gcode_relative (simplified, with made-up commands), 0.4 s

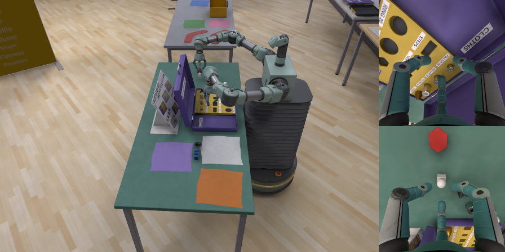R 585 -401 94, -1 0 -100, -87 50 1, 46, tips 0 -31 146, 27 15 147, -27 15 147. L 491 110 124, 0 0 -100, 33 95 0, 50, tips 0 33 147, 28 -17 147, -29 -17 147. Base. Camera 485 1786 1354, 7 -75 -66, -100 -7 -4

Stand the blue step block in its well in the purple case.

T1 G91 G1 X0.2 Y0.2 Z-13.4
T2 G91 G1 X2.5 Y85.5 Z-1.3 A-0.4 B-0.3 C3.6 S50.1
